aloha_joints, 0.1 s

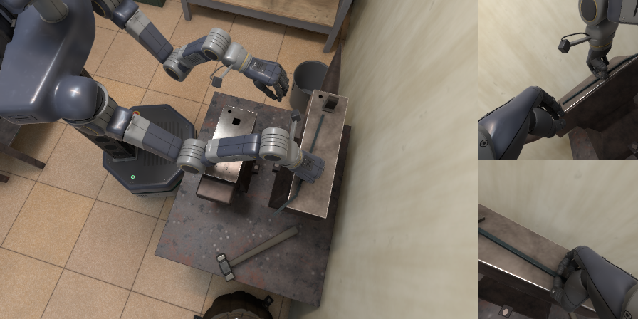R joints 21 66 -5 62 8 -89 14, 675 -363 826, 7 16 -98, 91 -41 0, 0, tips 18 36 106, 19 55 108, 7 45 65, -10 42 58, -21 41 53. L joints -35 56 -3 81 -9 -70 9, 600 -150 894, 44 -22 -87, -78 39 -50, 3, tips 15 -38 125, 21 -56 126, 4 -55 125, -12 -56 122, -27 -58 109. Torso joints 354. Camera 447 -604 1646, 3 32 -95, 100 -8 0
[-0.607, 0.969, -0.048, 1.413, -0.150, -1.227, 0.157, 0.03, 0.015, -0.038, 0.125, 0.021, -0.056, 0.126, 0.004, -0.055, 0.125, -0.012, -0.056, 0.122, -0.027, -0.058, 0.109, 0.361, 1.146, -0.095, 1.080, 0.142, -1.553, 0.242, 0.00, 0.018, 0.036, 0.106, 0.019, 0.055, 0.108, 0.007, 0.045, 0.065, -0.010, 0.042, 0.058, -0.021, 0.041, 0.053, 0.354]

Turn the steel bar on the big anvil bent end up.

[-0.607, 0.969, -0.048, 1.414, -0.150, -1.227, 0.157, 0.03, 0.015, -0.037, 0.125, 0.021, -0.056, 0.126, 0.004, -0.056, 0.125, -0.012, -0.056, 0.122, -0.027, -0.059, 0.109, 0.367, 1.152, -0.089, 1.068, 0.167, -1.552, 0.203, 0.00, 0.018, 0.039, 0.105, 0.020, 0.052, 0.106, 0.007, 0.045, 0.064, -0.010, 0.042, 0.058, -0.021, 0.041, 0.053, 0.354]
